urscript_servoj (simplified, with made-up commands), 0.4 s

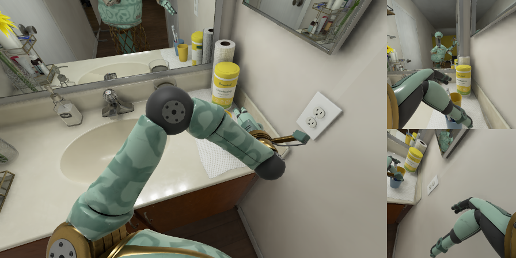R joints 153 55 85 88 104 106 -146, 346 -257 1240, 0 0 -100, 100 0 0, 81, tips 13 -10 103, 18 89 104, 3 90 105. L joints 126 -4 55 99 64 89 -2, 497 33 1055, 75 -13 -65, -39 -88 -26, 81, tips 13 10 103, 18 -89 104, 3 -90 105. Torso joints 688. Camera 124 33 1424, 56 30 -77, 47 -88 0
right: servoj([2.6721, 0.9631, 1.4757, 1.5310, 1.8224, 1.8568, -2.5497])
right: rq_move(0)
right: set_thumb([0.013, -0.010, 0.103])
right: set_index([0.018, 0.089, 0.104])
right: set_middle([0.003, 0.090, 0.105])
left: servoj([2.2010, -0.0687, 0.9558, 1.7239, 1.1193, 1.5580, -0.0291])
left: rq_move(0)
left: set_thumb([0.013, 0.010, 0.103])
left: set_index([0.018, -0.089, 0.104])
left: set_middle([0.003, -0.090, 0.105])
set_torso([0.688])

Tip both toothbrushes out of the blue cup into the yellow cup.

right: servoj([2.6711, 0.9628, 1.4750, 1.5289, 1.8212, 1.8558, -2.5516])
left: servoj([2.1427, -0.0675, 1.0019, 1.6493, 1.3447, 1.7468, 0.2948])
left: set_middle([0.003, -0.089, 0.105])
